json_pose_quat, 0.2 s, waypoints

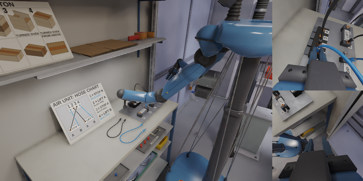R 571 -389 118, 26 59 -77, 91 -40 0, 32. L 631 158 82, 13 -76 -64, -98 -17 0, 11. Base. Camera -152 1123 810, 54 -71 -45, -79 -61 0
{"right": {"position": [0.571, -0.389, 0.118], "rotation": [0.185, -0.788, -0.513, -0.286], "gripper": 0.032}, "left": {"position": [0.631, 0.158, 0.082], "rotation": [0.274, 0.695, -0.581, 0.323], "gripper": 0.011}, "base": [0.000, 0.000, 0.000]}

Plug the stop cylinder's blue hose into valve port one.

{"right": {"position": [0.572, -0.389, 0.118], "rotation": [0.189, -0.788, -0.512, -0.286]}, "left": {"position": [0.629, 0.154, 0.078], "rotation": [0.269, 0.696, -0.582, 0.322], "gripper": 0.000}}
